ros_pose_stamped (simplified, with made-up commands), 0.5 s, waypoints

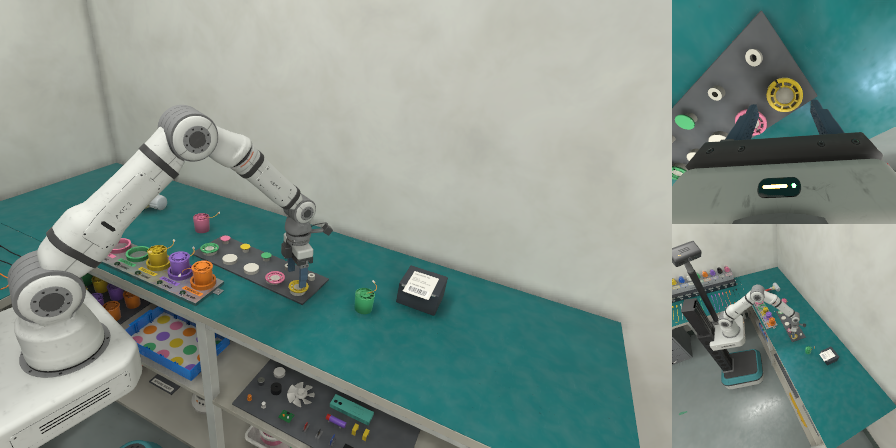R 633 -111 65, -1 0 -100, -37 -93 0, 75. Base. Camera -89 -823 807, 68 55 -48, 66 -75 7
pose: {position: {x: 0.6330, y: -0.1107, z: 0.0653}, orientation: {x: -0.982, y: 0.188, z: 0.003, w: 0.001}}
gripper: {position: 0.0752}
base: {forward: 0.0000, left: 0.0000, turn_left: 0.000}

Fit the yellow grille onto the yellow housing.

pose: {position: {x: 0.6378, y: -0.1139, z: 0.0336}, orientation: {x: -0.982, y: 0.187, z: 0.001, w: 0.000}}
base: {forward: 0.0002, left: 0.0000, turn_left: 0.000}
